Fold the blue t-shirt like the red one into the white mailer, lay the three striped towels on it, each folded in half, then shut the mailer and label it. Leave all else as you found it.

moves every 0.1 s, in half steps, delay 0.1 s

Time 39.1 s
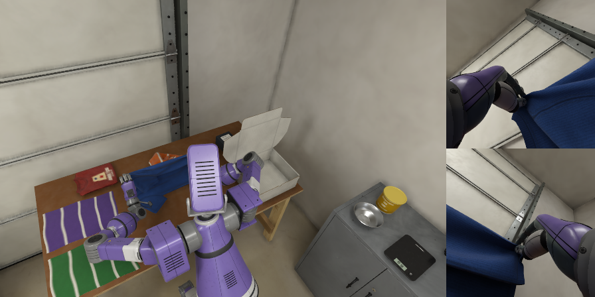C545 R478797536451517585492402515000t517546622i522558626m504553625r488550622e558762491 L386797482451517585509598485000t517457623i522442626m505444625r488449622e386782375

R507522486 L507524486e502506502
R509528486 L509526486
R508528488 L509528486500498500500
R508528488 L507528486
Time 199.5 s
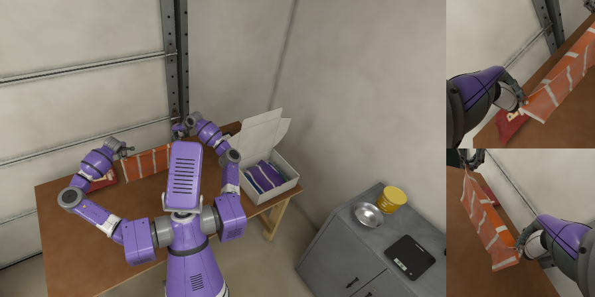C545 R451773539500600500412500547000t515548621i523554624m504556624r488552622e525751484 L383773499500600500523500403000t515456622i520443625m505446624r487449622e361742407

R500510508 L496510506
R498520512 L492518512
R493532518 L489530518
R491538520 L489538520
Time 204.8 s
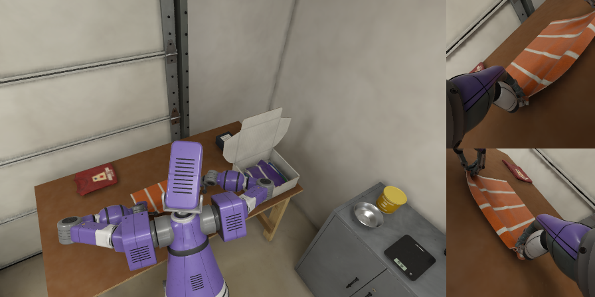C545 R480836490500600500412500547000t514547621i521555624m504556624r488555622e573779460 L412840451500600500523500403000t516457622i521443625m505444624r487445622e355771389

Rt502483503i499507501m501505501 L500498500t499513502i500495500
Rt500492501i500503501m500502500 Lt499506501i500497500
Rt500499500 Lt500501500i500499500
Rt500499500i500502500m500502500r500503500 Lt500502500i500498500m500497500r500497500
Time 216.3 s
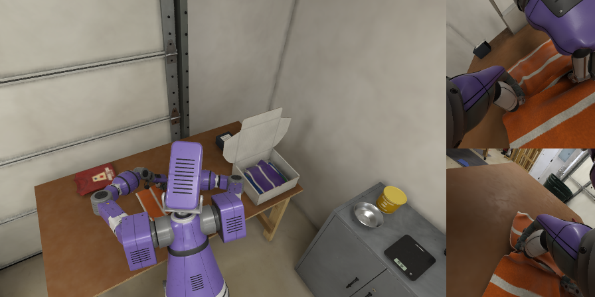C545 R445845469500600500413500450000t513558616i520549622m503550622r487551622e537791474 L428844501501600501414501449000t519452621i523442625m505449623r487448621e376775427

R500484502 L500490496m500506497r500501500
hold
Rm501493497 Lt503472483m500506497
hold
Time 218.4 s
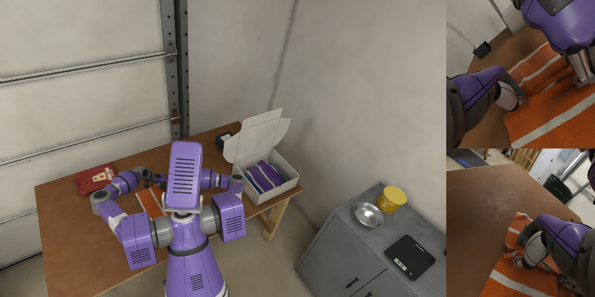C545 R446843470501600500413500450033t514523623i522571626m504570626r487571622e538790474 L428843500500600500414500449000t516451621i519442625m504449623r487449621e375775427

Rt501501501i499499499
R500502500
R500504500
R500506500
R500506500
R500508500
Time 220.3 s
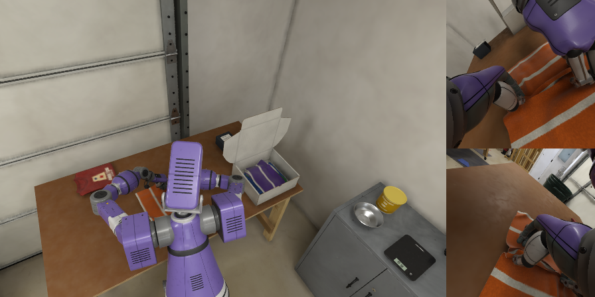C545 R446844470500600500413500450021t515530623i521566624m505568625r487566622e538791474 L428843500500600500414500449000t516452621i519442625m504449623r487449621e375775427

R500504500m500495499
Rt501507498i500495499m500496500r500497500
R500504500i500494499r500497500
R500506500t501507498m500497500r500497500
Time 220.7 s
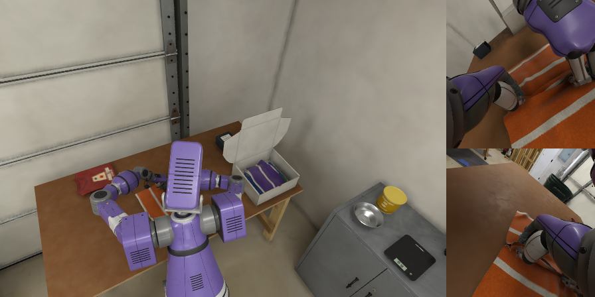C545 R446845470500600500413500450002t516543620i521559623m505561623r487562622e538791473 L428843500500600500414500449000t516452621i519442625m504449623r487449621e375774427

Rt501508497i500493498m500497499r500497500
Rt501508497i500493498m500497499r500497500
Rt501509497i500492498m500497500
R502506500
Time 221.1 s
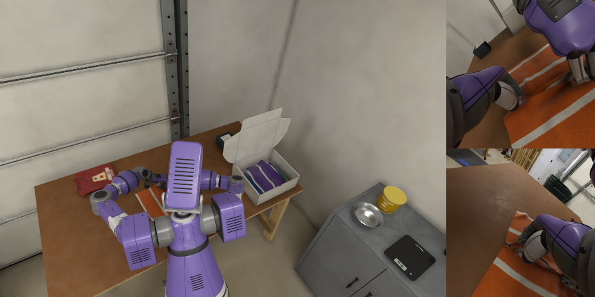C545 R446844470500600500413500450000t516543620i521558624m505559624r487558622e538791473 L428843500500600500414500449000t516452621i519442625m504449623r487449621e375775427

Rt501510497m500497500r500499500
R502506500t501511496i499491497m500496499r500498500
Ri499490497
Rt501511496r500498500
hold
Rt501512495m500496498
Ri500489496r500499500
hold
R500504500 L500498500
R500494500m500496499 L500490500
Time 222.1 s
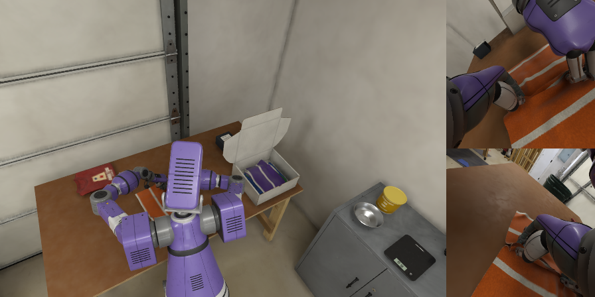C545 R446844470500600500413500450000t516543621i521558624m504557624r487555622e538791474 L428843500500600500414500449000t516451621i519442625m504449623r487449621e375774427

R500480500 L498480500
R498460500500498500500t501513495 L496466500
R496448498m500496498r500499500 L496456498
R492444496 L492450496
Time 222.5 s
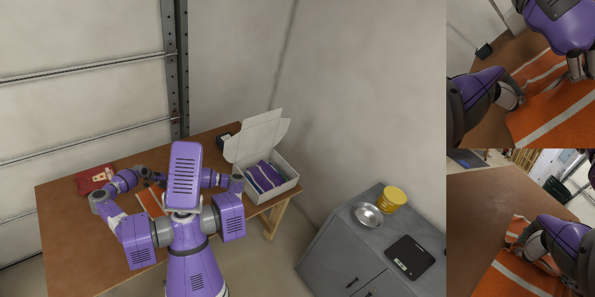C545 R446837470500600500414500449000t516544621i522558625m504557624r487555622e538788475 L428836500500600500414500449000t516451621i519442625m504449623r487449621e374771426

R490442496i499488496m500495498 L490448496
R490442494 L490444496
R490444496r500499500 L490444496e488468494
R488442496t501514494 L490444496e490468496
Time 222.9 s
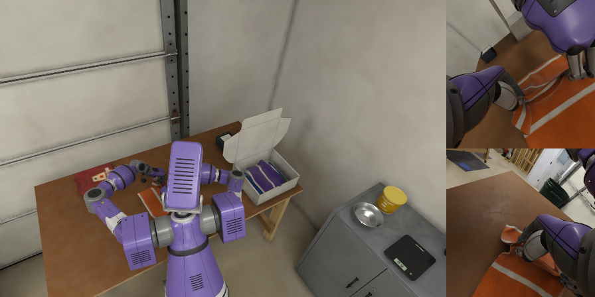C545 R444825469500600500414500449000t516543621i522558625m504557624r487554622e536784477 L426825499500600500414500449000t516451621i519442625m504449623r487449621e371766424

R488444496i499487495 L490444496e490470494
R488444496 L490446494e492474496
R490444496 L490444496e492474494
R490444494 L488446496e494474496
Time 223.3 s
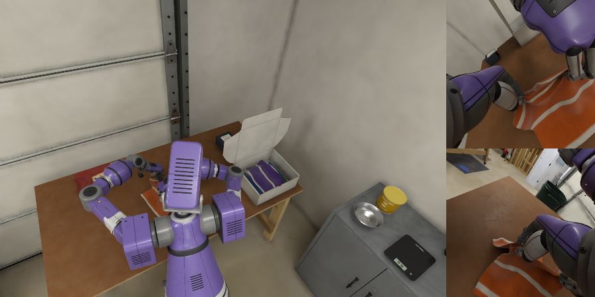C545 R441814468500600500414500449000t516543622i522558625m504557624r487553622e533778480 L424813498500600500414500450000t516451621i519442625m504449623r487449621e369760423

R488444494 L488444496
R484446493 L486446493
R482448491 L482446491
R480450489e476466509 L480450489
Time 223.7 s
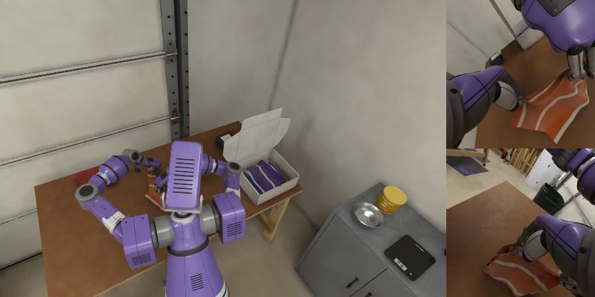C545 R439802466500600500414500449000t516543622i522558625m504557624r487553622e529773482 L421802497500600500414500449000t516451621i519442625m504449623r487449621e367755420

R477450487 L477450487
R475450487 L475452485
R473450485 L471452485
R471452485 L471452487
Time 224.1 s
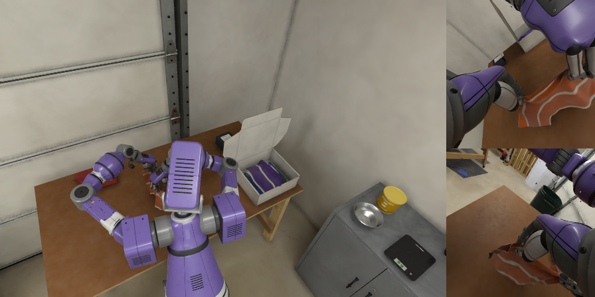C545 R433792464500600500414500449000t516543622i522558625m504557624r487553622e522766483 L416792494500600500414500449000t516451621i519442625m504449623r487449621e365751417

R473454485 L473454487
R478464489 L478464489e494478488
R484474491 L484474491e496482492
R492488496 L492486496
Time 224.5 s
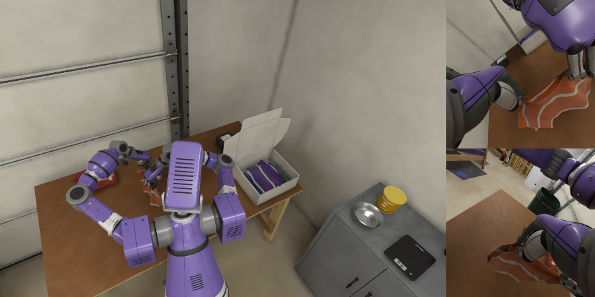C545 R429784461500600500414500449000t516543622i522558625m504557624r487553622e516761483 L411784492500600500414500449000t516451621i519442625m504449623r487449621e363747414

hold
hold
hold
hold
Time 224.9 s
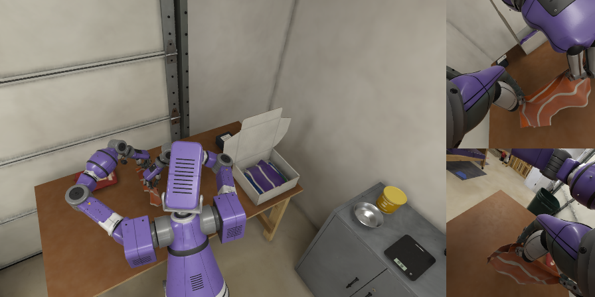C545 R428784461500600500414500449000t516543622i522558625m504557624r487553622e516761483 L410783491500600500414500449000t516451621i519442625m504449623r487449621e363747414

R500500500
hold
hold
hold
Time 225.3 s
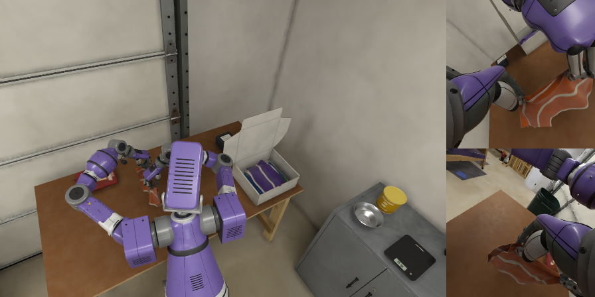C545 R428784461500600500414500449000t516543622i522558625m504557624r487553622e516761483 L410783491500600500414500449000t516451621i519442625m504449623r487449621e363747414

hold
hold
hold
hold
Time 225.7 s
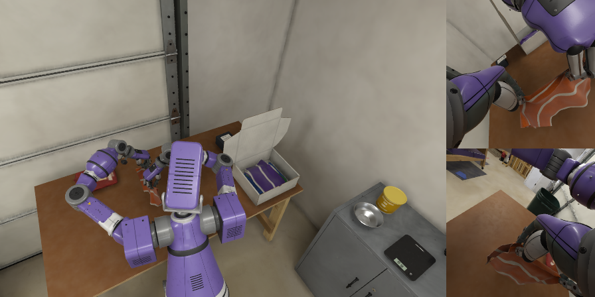C545 R428784461500600500414500449000t516543622i522558625m504557624r487553622e516761483 L410783491500600500414500449000t516451621i519442625m504449623r487449621e363747414

hold
hold
hold
hold
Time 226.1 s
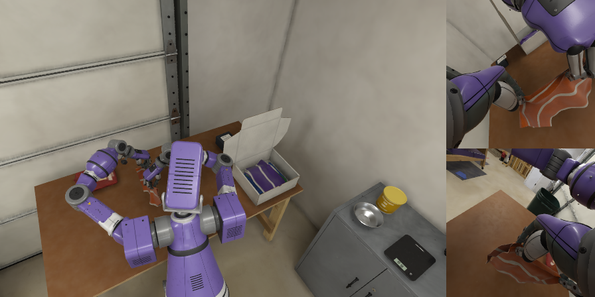C545 R428784461500600500414500449000t516543622i522558625m504557624r487553622e516761483 L410783491500600500414500449000t516451621i519442625m504449623r487449621e363747414

hold
hold
hold
hold
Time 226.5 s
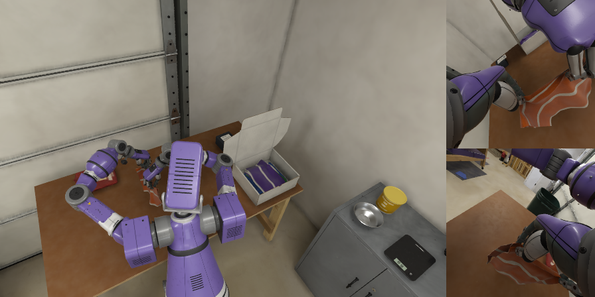C545 R428784461500600500414500449000t516543622i522558625m504557624r487553622e516761483 L410783491500600500414500449000t516451621i519442625m504449623r487449621e363747414

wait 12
R492500494 L492500492
R483500483 L483500483
R469500471 L469500471
R462500462 L462500462
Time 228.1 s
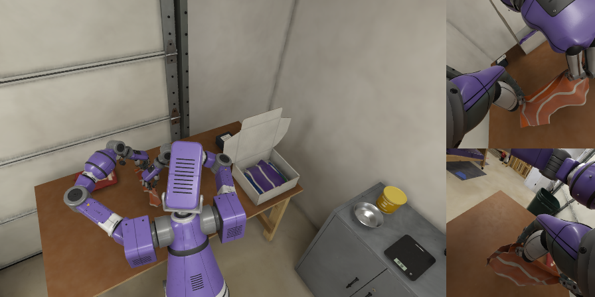C545 R425784458500600500414500449000t516543622i522558625m504557624r487553622e512761483 L407783488500600500414500449000t516451621i519442625m504449623r487449621e361748410

R458498458500502500500 L460500458
R458498458e458486492 L460500460498502500500
R460500460e456486490 L460500460
R460500462e458490490 L460500462
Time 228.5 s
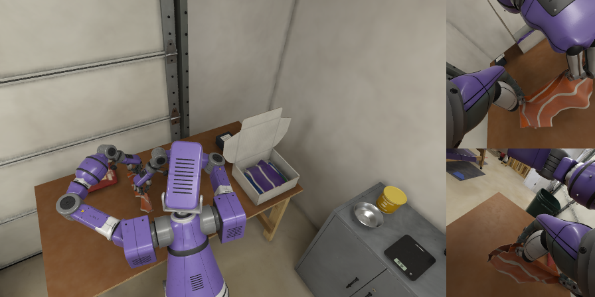C545 R417783449501600500414501450000t516543622i522558625m504557624r487553622e503759481 L399783480500600500413500450000t516451621i519442625m504449623r487449621e357749401

R467500469 L467502469
R477500475 L475500477
R489498488 L489500488
R496500496 L496500496
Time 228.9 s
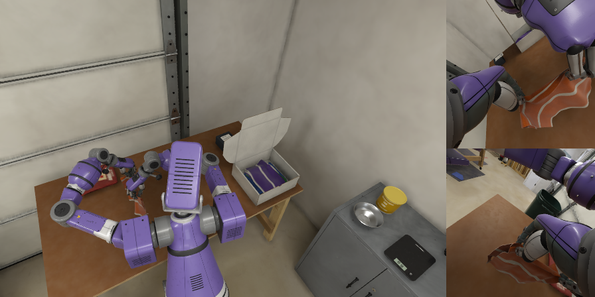C545 R411783444501600500414501450000t516543622i522558625m504557624r487553622e497758480 L393783475500600500413500450000t516451621i519442625m504449623r487449621e355750396

R500500500500500502500 L500500500
hold
hold
hold
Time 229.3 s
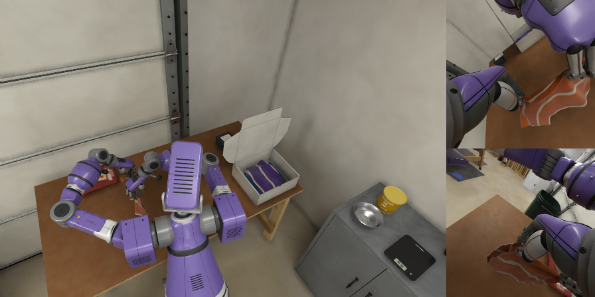C545 R411783444500600500414500450000t516543622i522558625m504557624r487553622e498758480 L393783475500600500413500450000t516451621i519442625m504449623r487449621e355750396

B500499500
B499496500
B499493500
B498490500
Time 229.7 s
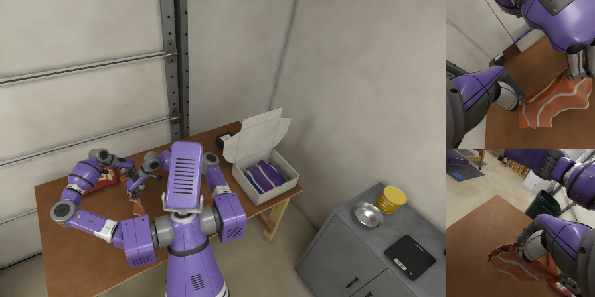C545 R412784444500600500414500450000t516543622i522558625m504557624r487553622e499758480 L394784475500600500413500450000t516451621i519442625m504449623r487449621e357750396

B498486500
B497483500
B497480500
B496477499
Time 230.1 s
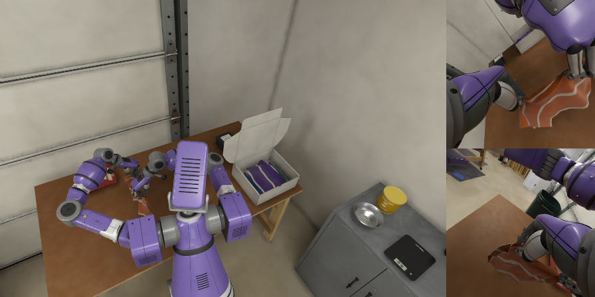C545 R419783445500600500414500450000t516543622i522558625m504557624r487553622e506758481 L401784476500600500413500450000t516451621i519442625m504449623r487449621e363750397

B496475499
B495472500
B495470500
B494467500
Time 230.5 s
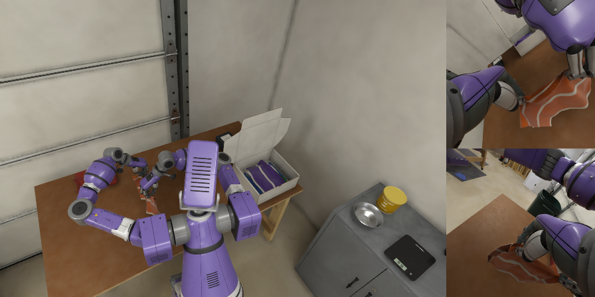C545 R431784447500600500413500450000t516543622i522558625m504557624r487553622e517758483 L413784478500600500413500450000t516451621i519442625m504449623r487449621e375750399

B494466499
B494463500
B494463500
B494462500
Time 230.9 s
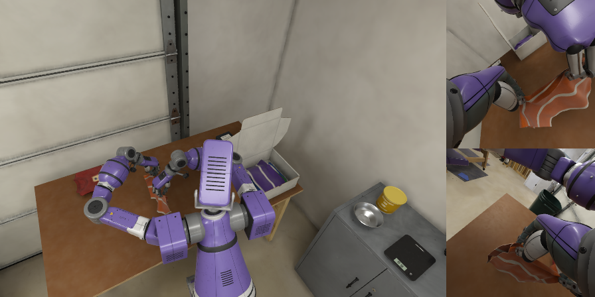C545 R446783450500600500413500450000t516543622i522558625m504557624r487553622e532758486 L428783480500600500413500450000t516451621i519442625m504449623r487449621e390750401

B493461499
B493459499
B493459499
B493459500
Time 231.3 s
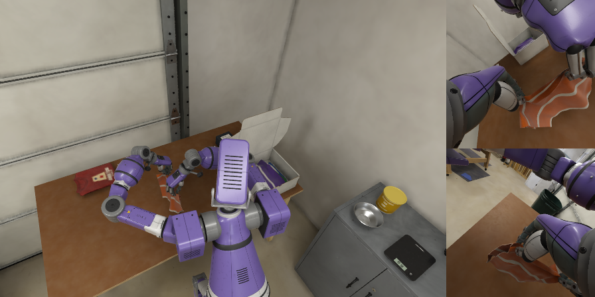C545 R463783453500600500413500450000t516543622i522558625m504557624r487553622e549758488 L445783483500600500413500450000t516451621i519442625m504449623r487449621e407750404

B493459500
B493459500
B493459499
B493461499
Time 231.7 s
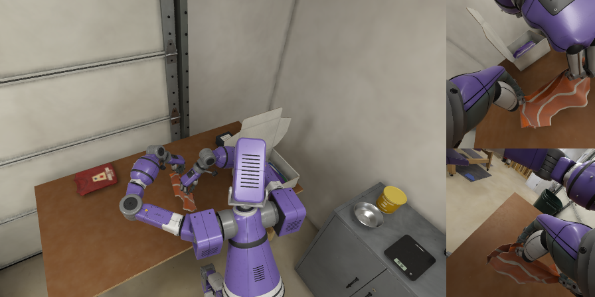C545 R480783455500600500413500450000t516543622i522558625m504557624r487553622e567758491 L462783486500600500413500451000t516451621i519442625m504449623r487449621e424750407

B494462499
B494463500
B494465500
B494466500
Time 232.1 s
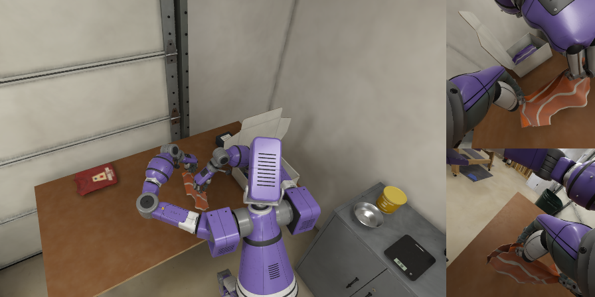C545 R496783458500600500413500450000t516543622i522558625m504557624r487553622e582758493 L478784488500600500413500451000t516451621i519442625m504449623r487449621e439750410

B495469499
B495471500
B495474500
B496475500
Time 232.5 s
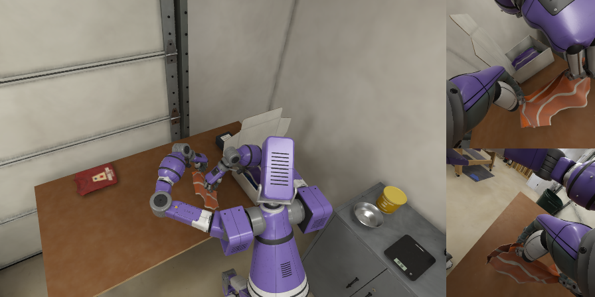C545 R508784460500600500413500450000t516543622i522558625m504557624r487553622e595758495 L490784490500600500413500451000t516451621i519442625m504449623r487449621e452750411

B497478499
B497481500
B497485500
B498488500
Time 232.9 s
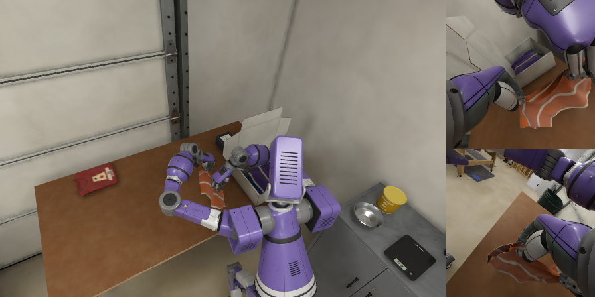C545 R516783461500600500413500450000t516543622i522558625m504557624r487553622e603758496 L499784492500600499413500451000t516451621i519442625m504449623r487449621e460750413

B498491500
B499494500
hold
B501496500
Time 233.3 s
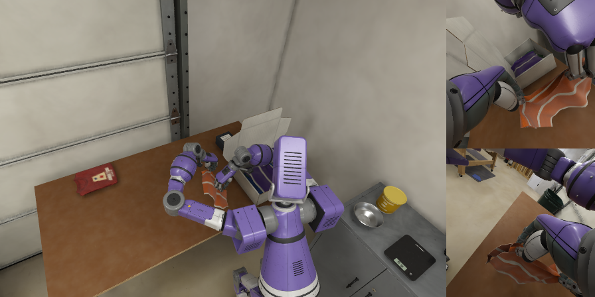C545 R519783461500600500413500450000t516543622i522558625m504557624r487553622e606758497 L501783492500600500413500451000t516451621i519442625m504449623r487449621e463750413

B502491500
B503483500
B504477499
B506471499
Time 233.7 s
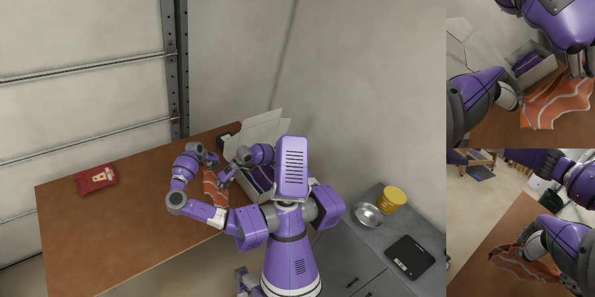C545 R524783464500600500413500451000t516543622i522558625m504557624r487553622e611758500 L506783495500600500413500451000t516451621i519442625m504449623r487449621e468750416

B507467500
B507465500
B507465500
B507466499
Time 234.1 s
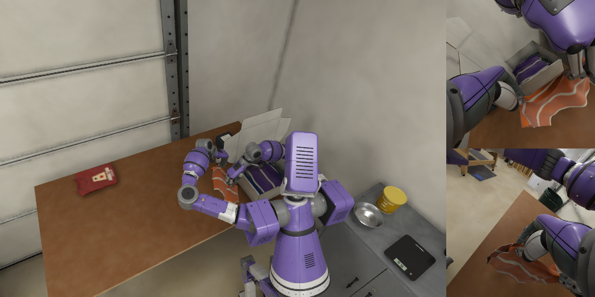C545 R537783472500600500413500451000t516543622i522558625m504557624r487553622e624758507 L519784502500600500413500451000t516451621i519442625m504449623r487449621e481750424

B506469500
B505473500
B504478500
B503485499
